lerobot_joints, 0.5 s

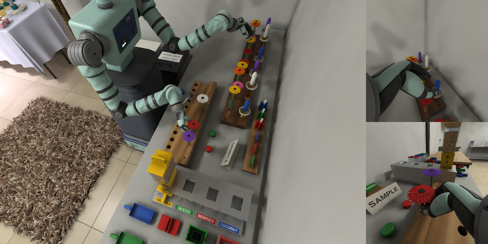R joints 17 13 -18 106 -1 -109 158, 519 -268 91, 71 0 -71, 0 -100 0, 1, tips 12 30 105, 18 43 106, 4 44 105. L joints 54 -12 28 88 -25 -88 109, 660 283 259, 71 -6 -70, -7 -100 0, 29, tips 12 -19 105, 18 -60 106, 3 -60 105. Torso joints 261. Base. Camera 693 -711 898, -25 49 -84, 94 35 -7
{"right_j1.pos": 17.3, "right_j2.pos": 12.6, "right_j3.pos": -18.3, "right_j4.pos": 105.7, "right_j5.pos": -1.4, "right_j6.pos": -108.9, "right_j7.pos": 158.0, "right_grip.pos": 1, "right_thumb_x.pos": 12.2, "right_thumb_y.pos": 30.4, "right_thumb_z.pos": 104.6, "right_index_x.pos": 17.9, "right_index_y.pos": 43.0, "right_index_z.pos": 105.7, "right_middle_x.pos": 3.6, "right_middle_y.pos": 44.2, "right_middle_z.pos": 105.3, "left_j1.pos": 54.3, "left_j2.pos": -12.1, "left_j3.pos": 27.6, "left_j4.pos": 88.5, "left_j5.pos": -25.3, "left_j6.pos": -88.4, "left_j7.pos": 108.8, "left_grip.pos": 36, "left_thumb_x.pos": 12.5, "left_thumb_y.pos": -18.8, "left_thumb_z.pos": 104.8, "left_index_x.pos": 18.1, "left_index_y.pos": -60.2, "left_index_z.pos": 105.6, "left_middle_x.pos": 3.0, "left_middle_y.pos": -59.9, "left_middle_z.pos": 105.0, "t1.pos": 261.0, "forward.pos": 0.0, "left.pos": 0.0, "turn_left.pos": 0.0}

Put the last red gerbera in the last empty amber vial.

{"right_j1.pos": 20.8, "right_j2.pos": 9.4, "right_j3.pos": -14.1, "right_j4.pos": 112.5, "right_j5.pos": 2.1, "right_j6.pos": -118.0, "right_j7.pos": 152.7, "right_grip.pos": 0, "right_thumb_x.pos": 13.9, "right_thumb_y.pos": 34.7, "right_thumb_z.pos": 103.7, "right_index_x.pos": 17.7, "right_index_y.pos": 40.7, "right_index_z.pos": 105.3, "right_middle_x.pos": 3.7, "right_middle_y.pos": 43.0, "right_middle_z.pos": 104.9, "left_j1.pos": 54.3, "left_j2.pos": -12.1, "left_j3.pos": 27.6, "left_j4.pos": 88.5, "left_j5.pos": -25.3, "left_j6.pos": -88.4, "left_j7.pos": 108.8, "left_grip.pos": 36, "left_thumb_x.pos": 12.6, "left_thumb_y.pos": -18.6, "left_thumb_z.pos": 104.8, "left_index_x.pos": 18.0, "left_index_y.pos": -59.6, "left_index_z.pos": 105.6, "left_middle_x.pos": 3.0, "left_middle_y.pos": -60.0, "left_middle_z.pos": 105.0, "t1.pos": 261.1, "forward.pos": 0.2, "left.pos": 0.2, "turn_left.pos": 0.0}
